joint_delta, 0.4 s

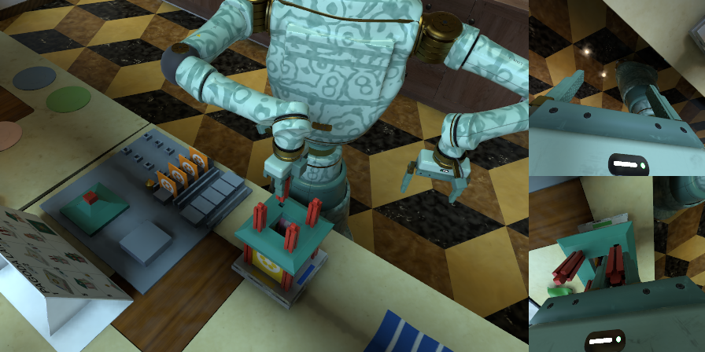R joints 96 22 -93 97 123 -105 42, 460 -58 252, 0 0 -100, -92 40 0, 22. L joints 79 72 -82 131 -132 106 -154, 348 296 218, -1 -1 -100, 0 -100 1, 110. Torso joints 358. Base. Camera 1108 12 1009, -66 -12 -74, -23 97 5

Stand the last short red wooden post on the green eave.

R493500499498492504497478 B500500500
